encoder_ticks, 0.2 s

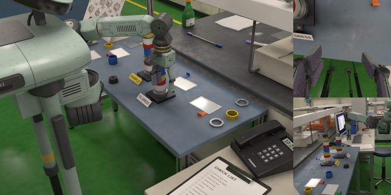R joints -75 107 70 123 65 97 121, 589 61 159, 0 1 -100, 13 -99 -1, 72. Torso joints 614. Base. Camera -77 -907 843, 44 72 -53, 84 -55 -6
1191,3268,2845,3448,2788,3148,3420,72,614,0,0,2048

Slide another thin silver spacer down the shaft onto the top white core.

1281,3282,2889,3456,2796,3096,3343,72,614,0,0,2048
